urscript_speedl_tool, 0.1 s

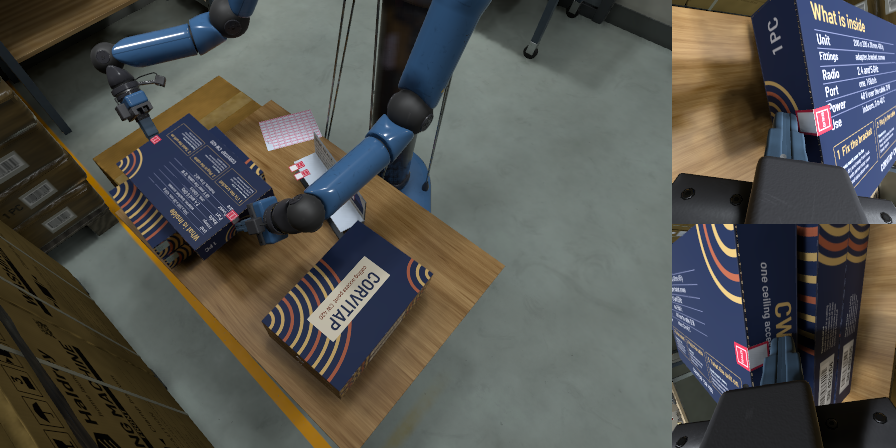R -483 854 750, 41 69 -59, -57 70 43, 0. L -226 856 493, -71 65 26, -29 -60 74, 0. Base. Camera 1694, -1 86 50, 100 1 0

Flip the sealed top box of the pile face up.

speedl(in_tool([-0.012, -0.100, 0.033, 0.54, -0.27, 0.40]), a=5) # right
rq_move(255) # right
speedl(in_tool([0.018, -0.031, -0.101, -0.23, -0.37, -0.33]), a=5) # left
rq_move(255) # left
set_base([0.000, 0.000, 0.00])
